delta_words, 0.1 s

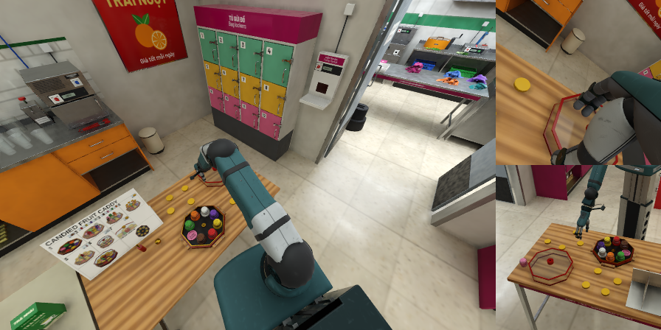R -294 824 653, 0 100 0, -57 0 82, 63, tips 15 8 124, 21 85 125, 4 86 125. Base. Head -25 48. Camera 1066, 0 74 67, 100 0 0

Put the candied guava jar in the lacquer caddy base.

R left 1 tipaway 0 open 1t500500500m500500500 B494500482
